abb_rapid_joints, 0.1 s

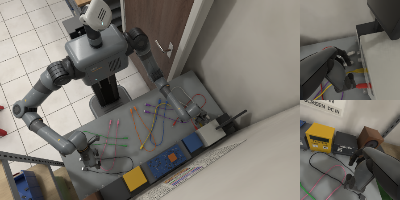R joints -4 61 0 119 -134 70 -124, 486 -283 137, 2 26 -97, 91 -41 -9, 13, tips 17 26 108, 26 67 109, 6 44 75, -13 40 67. L joints 23 14 1 80 -13 -94 113, 614 397 66, 38 -15 -91, 26 -93 26, 10, tips 17 -28 108, 26 -65 108, 6 -44 75, -13 -40 66. Torso joints 748. Base. Camera 674 -149 1342, -26 25 -93, 53 84 7
T_ROB_R: MoveAbsJ [-4.2,60.8,0.2,119.4,-134.3,70.1,-124.4], vmax, fine, tool0;
T_ROB_R: g_MoveTo 12.9;
T_ROB_R: Set_thumb [17.4,25.9,108.1];
T_ROB_R: Set_index [25.7,66.5,108.9];
T_ROB_R: Set_middle [5.6,44.0,75.0];
T_ROB_R: Set_ring [-13.1,40.2,67.1];
T_ROB_L: MoveAbsJ [22.5,13.5,1.3,80.3,-12.9,-93.9,113.4], vmax, fine, tool0;
T_ROB_L: g_MoveTo 10.3;
T_ROB_L: Set_thumb [17.3,-27.7,107.8];
T_ROB_L: Set_index [25.6,-65.0,108.4];
T_ROB_L: Set_middle [5.6,-44.0,75.0];
T_ROB_L: Set_ring [-13.1,-40.1,66.3];
Set_torso [748.5];
Set_base [0.0,0.0,0.0];

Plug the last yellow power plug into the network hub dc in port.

T_ROB_R: MoveAbsJ [-4.2,60.8,0.2,119.3,-134.3,70.0,-124.4], vmax, fine, tool0;
T_ROB_R: Set_thumb [17.3,25.8,108.2];
T_ROB_R: Set_index [25.6,66.4,109.3];
T_ROB_R: Set_middle [5.6,44.0,75.1];
T_ROB_R: Set_ring [-13.1,40.2,67.3];
T_ROB_L: MoveAbsJ [20.2,13.6,-0.5,87.0,-12.2,-95.5,106.7], vmax, fine, tool0;
T_ROB_L: g_MoveTo 10.6;
T_ROB_L: Set_thumb [17.3,-27.1,108.1];
T_ROB_L: Set_index [25.2,-64.9,108.4];
T_ROB_L: Set_middle [5.6,-44.1,74.4];
T_ROB_L: Set_ring [-13.3,-40.7,66.2];
